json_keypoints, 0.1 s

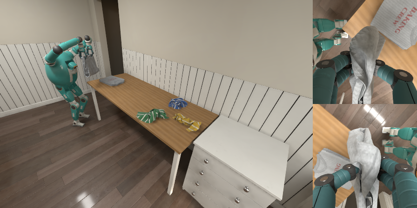R 404 -102 1218, 0 0 -100, -100 -2 0, 5, tips 0 -12 144, 12 11 145, -12 10 145. L 401 90 1221, 0 -2 -100, 100 2 0, 3, tips 0 8 143, 12 -12 146, -12 -11 146. Base. Camera 1476 -1859 1666, -3 85 -52, 100 6 5
{"right": {"points": [403.1, -101.4, 1338.5, 416.2, -101.7, 1218.5, 391.1, -102.3, 1218.4], "thumb": [0.0, -11.6, 143.7], "index": [11.5, 10.7, 145.4], "middle": [-11.5, 10.4, 145.1]}, "left": {"points": [401.1, 92.1, 1340.5, 412.4, 90.1, 1220.5, 389.8, 89.8, 1220.5], "thumb": [0.0, 8.2, 143.4], "index": [11.5, -11.7, 145.9], "middle": [-11.5, -11.3, 145.8]}, "base": [0.0, 0.0, 0.000]}

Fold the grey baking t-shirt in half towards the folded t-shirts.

{"right": {"points": [403.3, -101.4, 1338.5, 413.9, -101.7, 1218.5, 393.9, -102.2, 1218.4], "thumb": [0.0, 5.2, 135.1], "index": [11.5, -1.8, 139.5], "middle": [-11.5, -1.7, 139.7]}, "left": {"points": [401.3, 92.6, 1340.6, 411.3, 90.6, 1220.7, 391.3, 90.2, 1220.7], "thumb": [0.0, -7.2, 134.7], "index": [11.5, 2.5, 139.8], "middle": [-11.5, 2.5, 139.6]}, "base": [7.5, -26.7, 0.027]}
